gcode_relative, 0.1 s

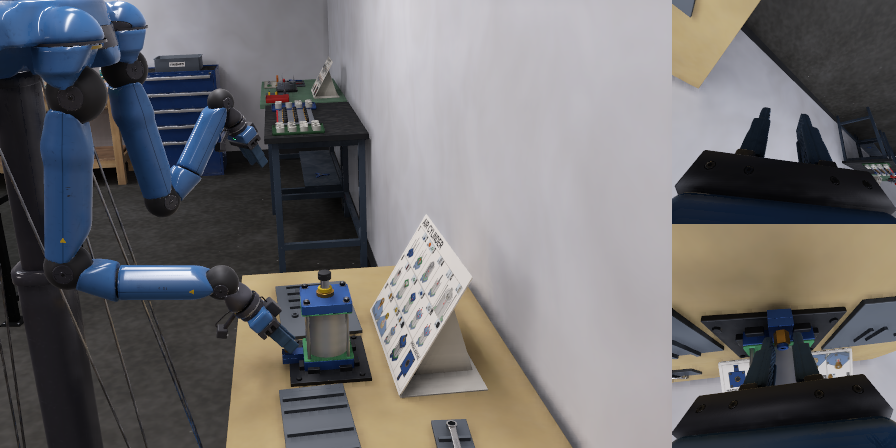R 462 -171 56, 62 15 -77, -22 97 1, 25. L 382 468 334, 39 34 -86, -64 77 0, 37. Base. Camera 504 -1656 843, 5 95 -32, 100 -6 -3

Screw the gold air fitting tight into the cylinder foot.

T1 G91 G1 X-0.2 Y0.5 Z0.1 A0.1 B0.0 C6.8 S25.3
